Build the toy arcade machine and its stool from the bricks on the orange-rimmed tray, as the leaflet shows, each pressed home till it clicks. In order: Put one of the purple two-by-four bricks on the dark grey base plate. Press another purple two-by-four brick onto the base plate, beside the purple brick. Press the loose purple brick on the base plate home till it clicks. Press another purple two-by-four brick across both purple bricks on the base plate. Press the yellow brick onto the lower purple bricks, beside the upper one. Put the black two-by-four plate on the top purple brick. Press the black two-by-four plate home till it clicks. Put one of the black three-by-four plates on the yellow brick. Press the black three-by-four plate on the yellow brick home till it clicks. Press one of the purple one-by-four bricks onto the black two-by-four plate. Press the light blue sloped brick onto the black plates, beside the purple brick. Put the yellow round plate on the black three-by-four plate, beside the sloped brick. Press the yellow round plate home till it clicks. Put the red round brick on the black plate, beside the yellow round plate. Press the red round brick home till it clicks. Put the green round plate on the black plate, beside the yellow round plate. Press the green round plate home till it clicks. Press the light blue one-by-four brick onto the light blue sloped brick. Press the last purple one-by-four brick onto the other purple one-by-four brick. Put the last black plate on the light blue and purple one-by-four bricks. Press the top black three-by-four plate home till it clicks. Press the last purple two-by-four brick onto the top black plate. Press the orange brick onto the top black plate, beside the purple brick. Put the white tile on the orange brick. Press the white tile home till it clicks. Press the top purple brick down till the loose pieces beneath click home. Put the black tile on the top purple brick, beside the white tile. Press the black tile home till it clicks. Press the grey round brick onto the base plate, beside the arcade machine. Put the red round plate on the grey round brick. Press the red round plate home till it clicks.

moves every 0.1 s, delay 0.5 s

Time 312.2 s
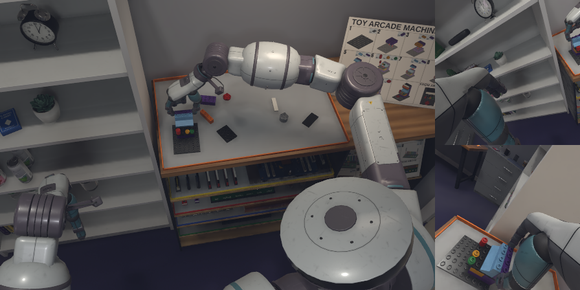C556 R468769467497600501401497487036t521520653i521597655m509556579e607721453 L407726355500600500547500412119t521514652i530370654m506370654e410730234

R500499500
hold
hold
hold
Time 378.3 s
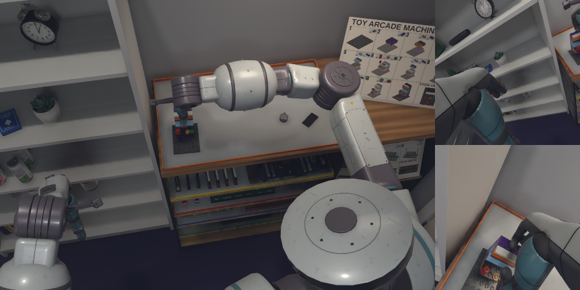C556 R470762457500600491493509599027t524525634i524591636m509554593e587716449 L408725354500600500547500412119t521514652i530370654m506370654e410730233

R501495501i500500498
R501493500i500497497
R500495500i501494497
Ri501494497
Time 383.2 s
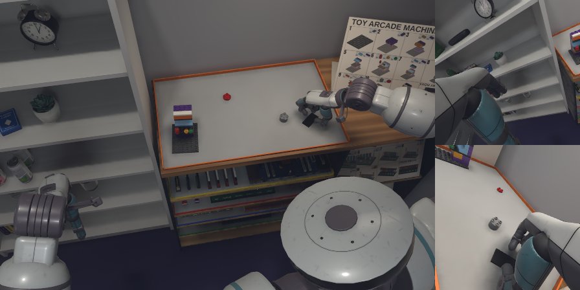C556 R586790475495600504426494567018t524531633i526585635m508554593e711738402 L407726355500600500547500412119t521514652i530370654m506370654e410730234

hold
Rt500500501
hold
R500499501
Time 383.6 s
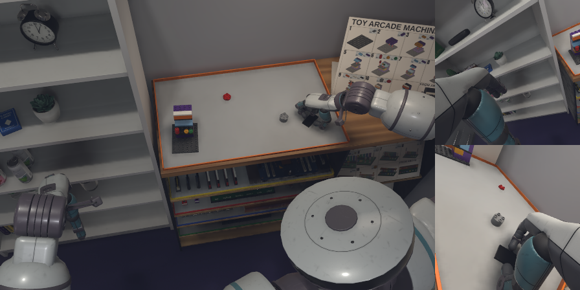C556 R586793475495600504426494566017t524532633i526585635m508554593e711738402 L407726355500600500547500412119t521514652i530370654m506370654e410730234

R500498501t500503500i500497500
Rt500505500i500495500
hold
Ri501495500
Rt500499499i500499499
Rt500501499i500497499m500500498
Rt501503498i501496498m500499496
Rt501504498
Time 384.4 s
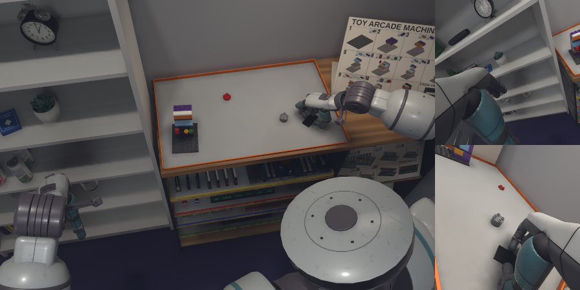C556 R586792475495600504426494566013t524535633i526581635m508554593e711738402 L407726355500600500547500412119t521514652i530370654m506370654e410730234

Rt501506498i501494498m500500496
Rm500500496
Rm500500496
Rm500500496
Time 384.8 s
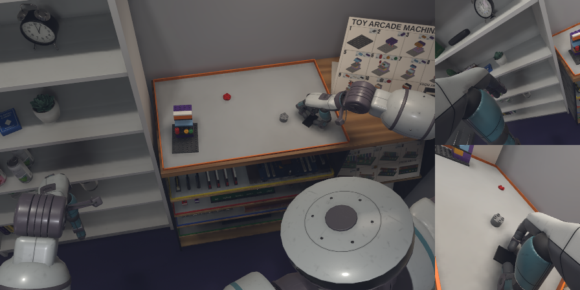C556 R586792475495600504426494566013t524534633i526581635m508554592e711738402 L407726355500600500547500412119t521514652i530370654m506370654e410730234

Rm500500496
hold
Rm500500496
R500499500
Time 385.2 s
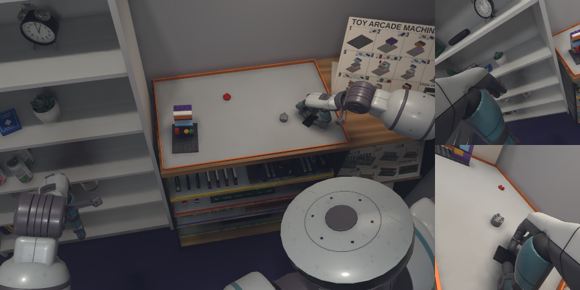C556 R586792475495600505426494566012t525534633i526580635m509554586e711738402 L407726355500600500547500412119t521514652i530370654m506370654e410730234

R500493500
R498485499m500502499
R486479498500502500500
R471478497500505500500
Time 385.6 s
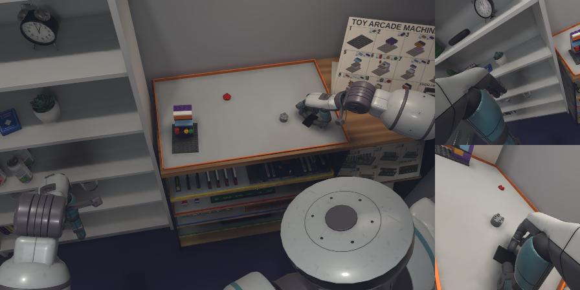C556 R586792475495600505426494566012t525534633i526580635m509554582e711738402 L407726355500600500547500412119t521514652i530370654m506370654e410730234

R456479497500508500500
R448482496500510500500e462497542
R443483495500511500500e454496546
R442484494500511500500e449495546
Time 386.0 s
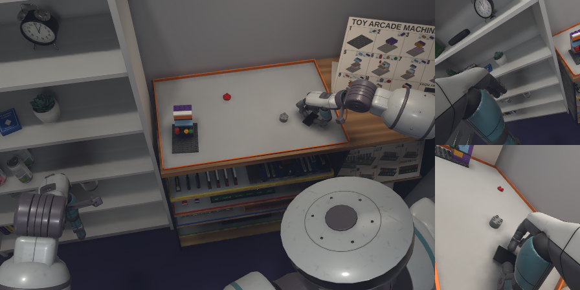C556 R586788475495600505426493567013t525534633i526580635m509555579e710738404 L408726355500600500547500412119t521514652i530370654m506370654e410730234

R442485494501511500500e446495544
R442485495501510500500e443493541
R442485495501510500500e439492538
R443486494500511499500e434492536
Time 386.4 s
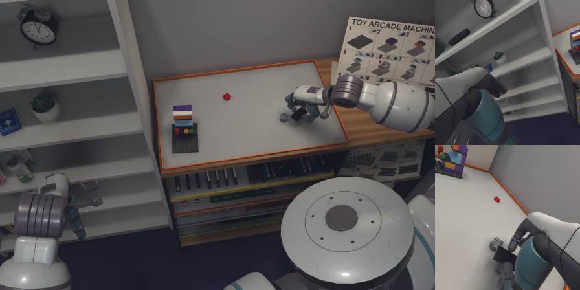C556 R568780473495600505434494575013t525534633i526580635m509556579e696737420 L407726355500600500547500412119t521514652i530370654m506370654e410730234

R442485494501511499500e433491532
R442486494501511500500e432490527
R442484495501510500500e431488522
R443486494500510500500e429486517
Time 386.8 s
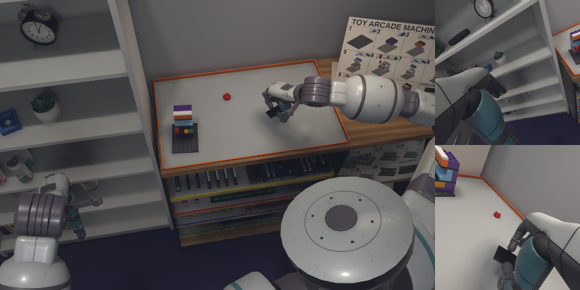C556 R545774472496600505446494584013t525534633i526580635m509556579e674735437 L408726355500600500547500412119t521514652i530370654m506370654e410729234

R443486494501511500500
R443484494501511500500
R443487494501511500500e428487504
R443486495501510500500e431487500
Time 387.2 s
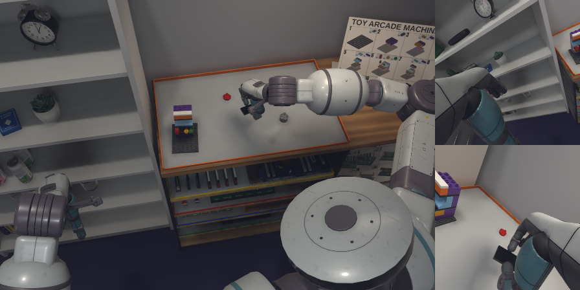C556 R522768470497600506459494591013t525534633i526580635m509556579e647731449 L407725355500600500547500412119t521514652i530370654m506370654e410729234

R445488495501510500500e434487496
R449490495501509500500e439489493
R456493495501508500500e447491491
R464496496501507500500e457494491
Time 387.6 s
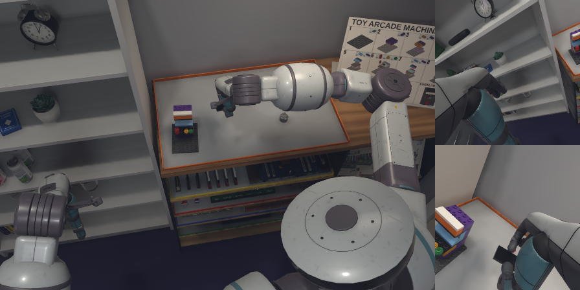C556 R499762468498600506473494596013t525534633i526580635m509556579e619726453 L407726355500600500547500412119t521514652i530370654m506370654e410729234

R476501498
R485505499501503501500
R494503500
R498502500
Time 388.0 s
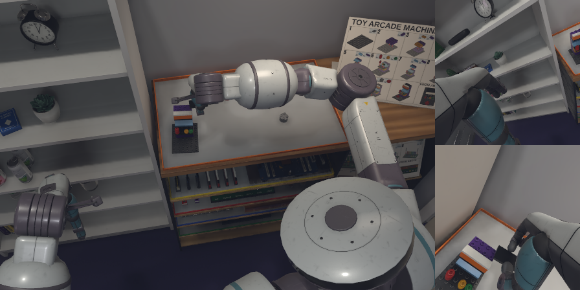C556 R478758467499600506487494599013t525534633i526580635m509556579e594721451 L407726355500600500547500412119t521514652i530370654m506370654e410729234

hold
hold
hold
R500503501500499500500
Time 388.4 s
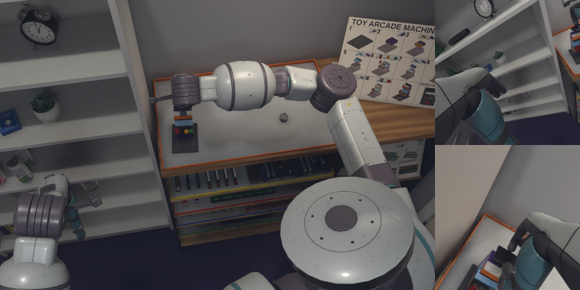C556 R468758466499600507493493600013t525534633i526580635m509556579e585721450 L407726355500600500547500412119t521514652i530370654m506370654e410730234

R500506501500498500500
R501507501
R500506501499499500500
R500505500
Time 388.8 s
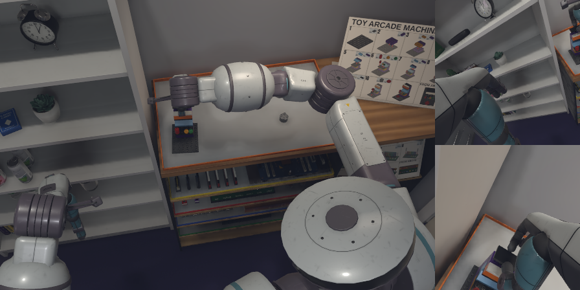C556 R468758466499600507493493600013t525534633i526580635m509556579e585721450 L407726355500600500547500412119t521514652i530370654m506370654e410730234

R499504500
R500503499
R501503500
R501504500
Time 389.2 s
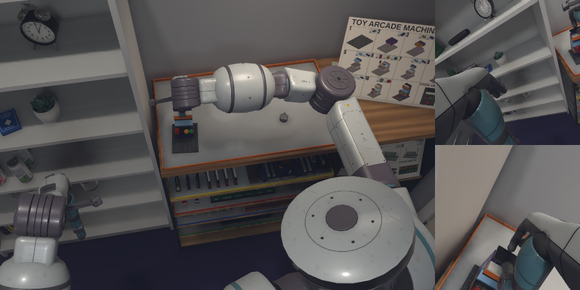C556 R468760466499600507491493599013t525534633i526580635m509556579e586723450 L407726355500600500547500412119t521514652i530370654m506370654e410730234

R501504500
Rt499505498
hold
hold
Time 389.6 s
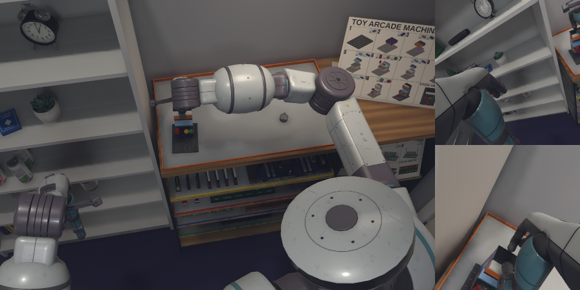C556 R468762466499600506491494599013t525534633i526580635m509556579e586723450 L407726355500600500547500412119t521514652i530370654m506370654e410730234

R500501500
Rt500504499i501495498
Rt500501500i500498500
Rt500499500i500501500
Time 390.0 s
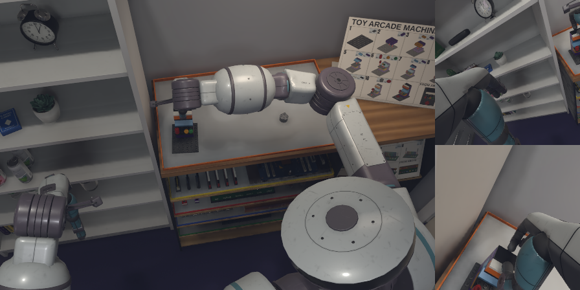C556 R468762466499600506491494599013t525535633i526581636m509556579e586724450 L407726355500600500547500412119t521514652i530370654m506370654e410730234

hold
Rt500498500i500502500
hold
Rt500495501i500503500
Rt500494501i500503500
R500500500
Rt500496501
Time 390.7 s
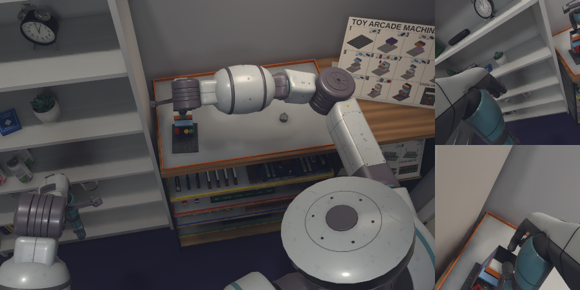C556 R468762466499600506491494599015t525534632i526582636m509556579e586724450 L407726355500600500547500412119t521514652i530370654m506370654e410730234

R500500500
R500494498499500499500
R501489496497500499500
R501489491494500499500t500501500i499501500m500499503
R502495489491500499500t500503500m500499507e500498500
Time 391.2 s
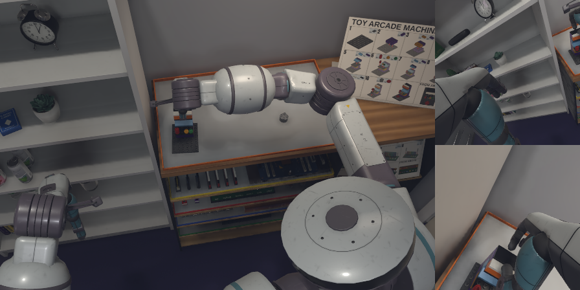C556 R469762466499600506491494599021t525529633i526585636m509556579e586724450 L407726355500600500547500412119t521514652i530370654m506370654e410730234

R502499488490500499500m500500507e499500500
R501500491491500499500i500500499m500500508e500501500
R500500493494499499500m500500507
R501503495496500499500m500499506
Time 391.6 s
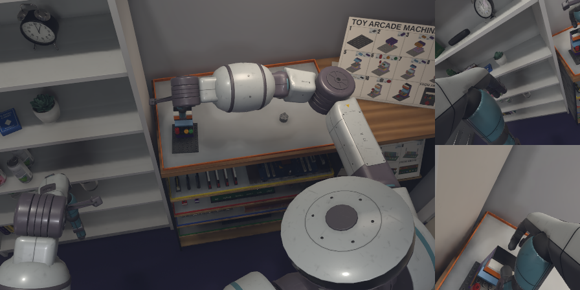C556 R469759464500600502491498600022t525528633i526585636m509556579e586723450 L407726355500600500547500412119t521514652i530370654m506370654e410730234

R501506498
R500508500
R500509501
R500509500
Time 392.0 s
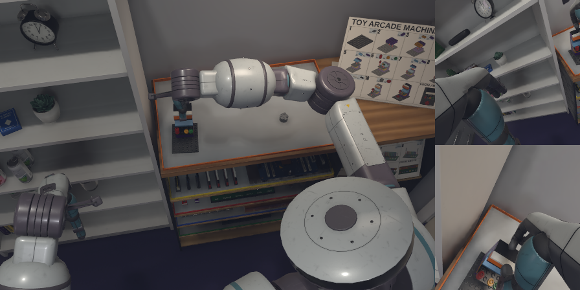C556 R469759460501600490491510599020t525530633i525586635m509555589e585723450 L407725355500600500547500412119t521514652i530370654m506370654e410730234

R500512499i500501501
R500515499
R500517500i499501503
R500519499i499502504
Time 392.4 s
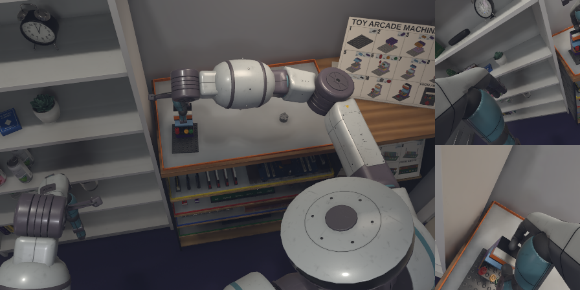C556 R470761459501599489491511599019t525531633i525585634m508554593e585724450 L408726355500600500547500412119t521514652i530370654m506370654e410730234

R499518499i499503505
R499516498
R499512499i499504506
R499506499
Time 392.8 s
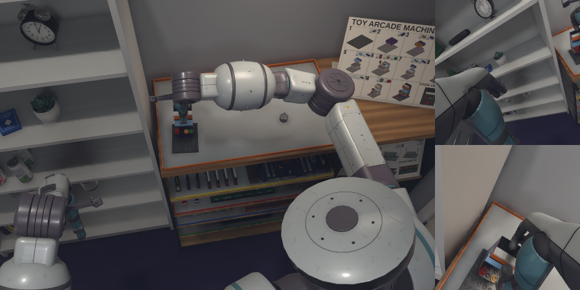C556 R470762459500600491491509599018t525531633i526585632m508554593e586726451 L408725355500600500547500412119t521514652i530370654m506370654e410730234

R499501499i499505506
R500498499i499505505
R500498500i499505504e498494499
Re499495499
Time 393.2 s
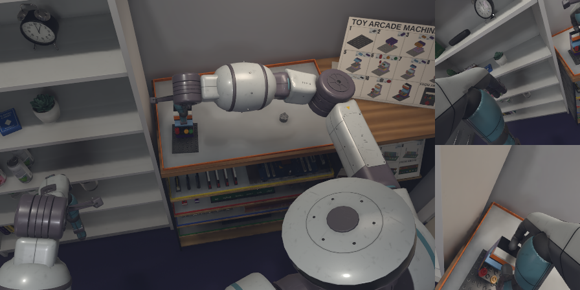C556 R470762459500600492491508599018t525531633i526584633m508554593e586726451 L408725355500600500547500412119t521514652i530370654m506370654e410730234

hold
Ri499503500
hold
Ri499502499
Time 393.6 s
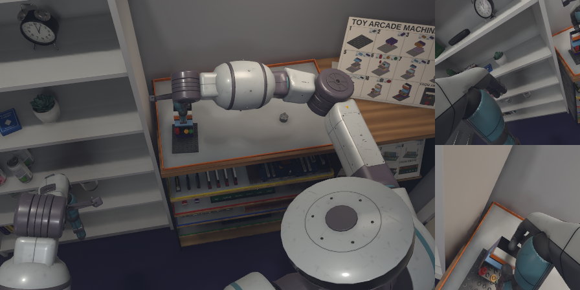C556 R469761459501599490491510599019t525531633i525586638m508554593e585725450 L407726355500600500547500412119t521514652i530370654m506370654e410730234

Ri500501499
R500497500t499497500i499504499
R500488500t499496500i499505499
R508483502500498500500t500496500i500503499
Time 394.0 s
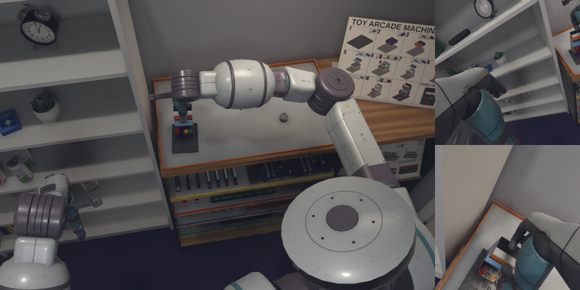C556 R469761459501599489491511599020t525530633i525588637m508554593e585724450 L407726355500600500547500412119t521514652i530370654m506370654e410730234

R523486505501494500500i500500499
R539494508502491500500i500498499
R550502511502488501500e558504510
R555507512502487501500i500499500
R556510512502487501500
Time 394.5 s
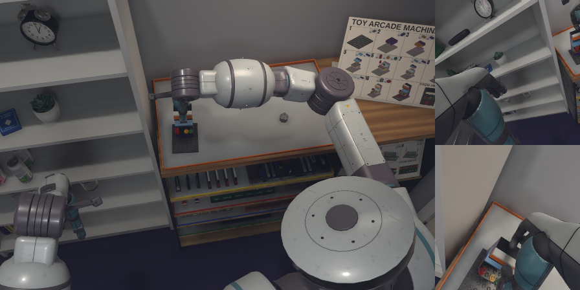C556 R470758459501599489491511599025t524527633i524592636m508554593e586722450 L407726355500600500547500412119t521514652i530370654m506370654e410730234

R555510511502487501500
R555511511502487500500e568513497
R555511511502487500500e568511493
R555511512501488501500e570509488
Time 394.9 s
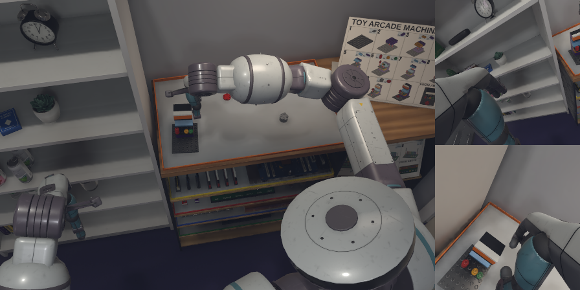C556 R485757462502600492478508597026t524526633i525591635m508554593e607724453 L407726355500600500547500412119t521514652i530370654m506370654e410731234

R555511512501488501500
R555510512501487502500
R555512511501487501500
R556511512502487502500
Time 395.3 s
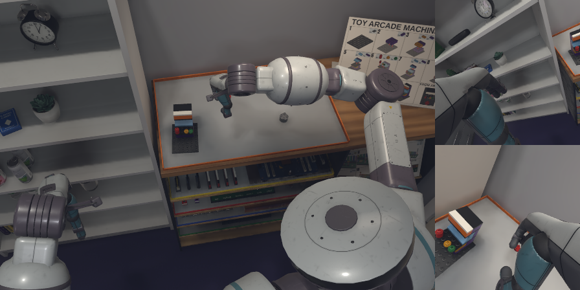C556 R508761467502600497460504592026t524526633i525591635m508554593e634729452 L407726355500600501547500412119t521514652i530370654m506370654e410730234

R554510512502488502500e561507469
R551510511501489502500e556505468
R544508510501490501500e545503471
R537507508500491501500
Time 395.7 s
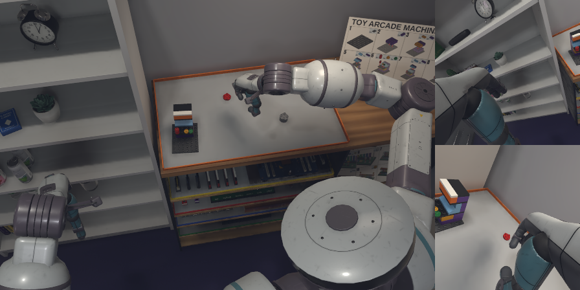C556 R530765471501600500444501583026t524526633i525591635m508554593e661735443 L407726355500600501547500412119t521514652i530370654m506370654e410731234

R528506506500493501500
R520504504500496501500
R512502503500498501500
R505501501500499500500
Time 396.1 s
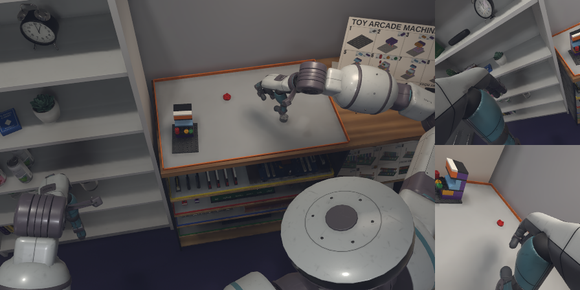C556 R551769475498600503432497573026t524526633i525591635m508554593e683737431 L408726355500600500547500412119t521514652i530370654m506370654e410730234

R501501500
hold
hold
hold
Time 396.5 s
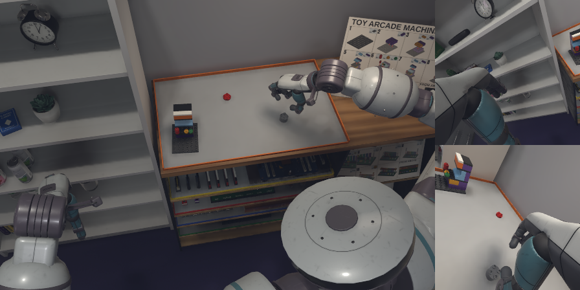C556 R561771477497600504426495567026t524526633i525591635m508554593e692738424 L408726355500600500547500412119t521514652i530370654m506370654e410730234

Rt500498504i500504506m500500505
Rt500488515i501516517m499502525
Rt500474519i505530518m498527550
Rt498467514i508532511m500567554
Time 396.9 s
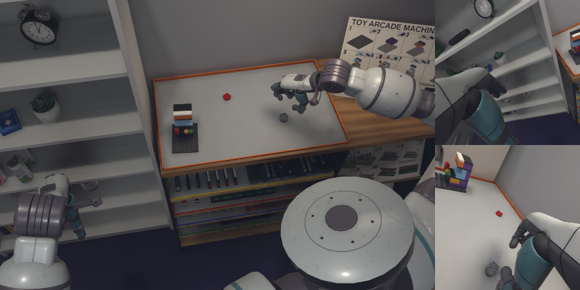C556 R562771477497600504425495566026t524526633i525591635m508554593e692738424 L407726355500600500547500412119t521514652i530370654m506370654e410730234

Rt499474505i507518503m501565535
Rt498487499i505505500m503547511
Rt498494498i502503499m502521500
Ri501503499
hold
